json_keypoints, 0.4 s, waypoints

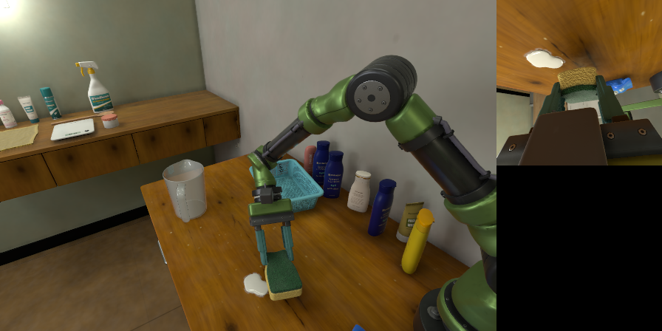R 347 100 67, -50 41 -77, -63 -77 0, 47. Camera 105 430 532, 60 -63 -49, -74 -67 -5
{"arm": {"points": [406.9, 51.5, 158.7, 368.5, 126.1, 66.6, 326.1, 74.3, 66.7]}}

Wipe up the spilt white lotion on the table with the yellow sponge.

{"arm": {"points": [469.0, 97.9, 152.3, 411.7, 159.0, 60.3, 385.4, 98.5, 60.2]}}
